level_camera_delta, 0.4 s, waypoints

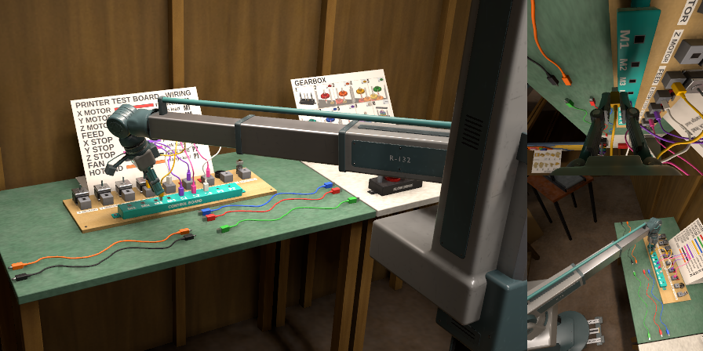R -271 795 1719, 33 93 19, -50 0 87, 15. Base. Camera 1691, 2 40 92, 100 -4 0

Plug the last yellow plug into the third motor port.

R482509531502501497493 B500500500
